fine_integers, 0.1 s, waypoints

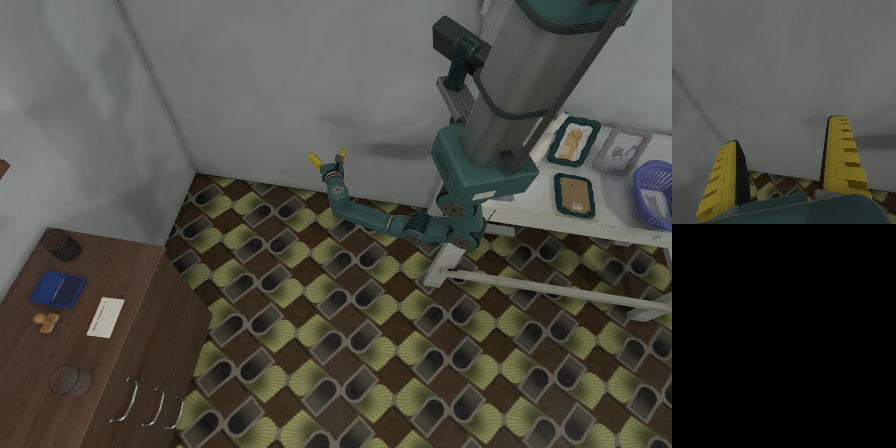R 461 256 132, 98 -4 -17, -4 -100 0, 92. Base. Camera -490 478 1294, 48 -14 -87, -23 -97 3
46098,25585,13196,23823,-549,20077,9200,0,0,0

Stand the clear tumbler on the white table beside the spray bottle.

46045,25566,13236,23777,-529,20063,9200,7071,16710,3882
